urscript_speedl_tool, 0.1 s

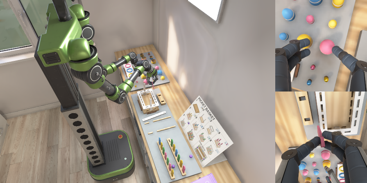R 58 1091 1167, 3 100 4, -97 3 -23, 1, tips 0 -9 145, 12 10 146, -12 9 147. L -8 1166 1396, 39 88 29, 40 12 -91, 43, tips 0 31 145, 12 -30 146, -12 -29 146. Base. Camera 2070, -5 71 70, 100 7 0

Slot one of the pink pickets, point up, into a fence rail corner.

speedl(in_tool([-0.007, -0.007, 0.091, -0.06, 0.08, -0.04]), a=5) # right
rq_move(255) # right
set_thumb([0.000, 0.000, 0.000]) # right
set_index([0.000, 0.000, 0.000]) # right
set_middle([0.000, 0.000, 0.000]) # right
speedl(in_tool([0.000, 0.000, 0.000, 0.00, 0.00, 0.00]), a=5) # left
rq_move(167) # left
set_thumb([0.000, 0.000, 0.000]) # left
set_index([0.000, 0.000, 0.000]) # left
set_middle([0.000, 0.000, 0.000]) # left
set_base([0.000, 0.000, 0.00])
